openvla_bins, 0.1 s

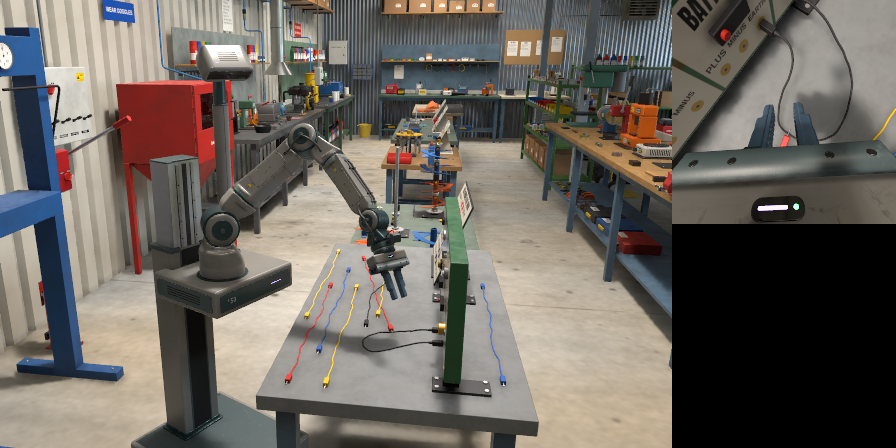R 177 198 1634, 29 92 -24, -86 15 -49, 22. Base. Camera 773, 0 -96 -28

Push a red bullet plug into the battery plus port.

125 132 138 128 148 135 51 128 128 128
